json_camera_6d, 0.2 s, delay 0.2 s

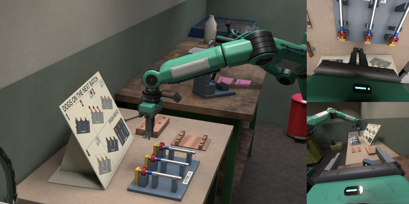R 333 -269 2407, -40 35 -85, -91 -25 33, 110. L -14 109 1737, -5 94 34, -36 30 -88, 8. Base. Camera 812, 6 -94 -33
{"right": {"position": [0.333, -0.269, 2.407], "rotation": [0.096, -0.905, -0.414, -0.913, -0.246, 0.325], "gripper": 0.110}, "left": {"position": [-0.014, 0.109, 1.737], "rotation": [0.931, 0.169, -0.323, -0.360, 0.296, -0.885], "gripper": 0.008}, "base": [0.000, 0.000, 0.000]}

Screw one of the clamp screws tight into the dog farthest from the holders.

{"right": {"position": [0.333, -0.269, 2.408], "rotation": [0.098, -0.905, -0.414, -0.913, -0.247, 0.325], "gripper": 0.110}, "left": {"position": [-0.023, 0.145, 1.643], "rotation": [0.995, 0.076, -0.057, -0.079, 0.328, -0.942], "gripper": 0.000}, "base": [0.000, 0.000, 0.000]}
